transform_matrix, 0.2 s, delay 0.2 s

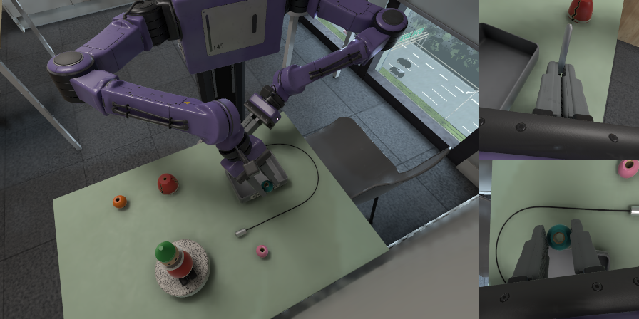R 608 -101 119, 41 39 -83, 33 -91 -26, 29. L 421 -99 79, 30 -84 -46, -94 -34 0, 6. Base. Camera 845 -249 672, -50 17 -85, 35 94 -2
right matrix: 0.848 0.335 0.410 0.608 0.170 -0.906 0.388 -0.101 0.502 -0.259 -0.825 0.119; gripper: 0.029
left matrix: 0.155 -0.942 0.299 0.421 -0.429 -0.337 -0.838 -0.099 0.890 0.002 -0.456 0.079; gripper: 0.006
base: 0.000 0.000 0.000

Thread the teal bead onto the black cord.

right matrix: 0.863 0.384 0.327 0.501 0.152 -0.816 0.558 -0.125 0.481 -0.432 -0.763 0.154; gripper: 0.000
left matrix: 0.154 -0.941 0.300 0.421 -0.429 -0.337 -0.838 -0.099 0.890 0.000 -0.456 0.079; gripper: 0.000
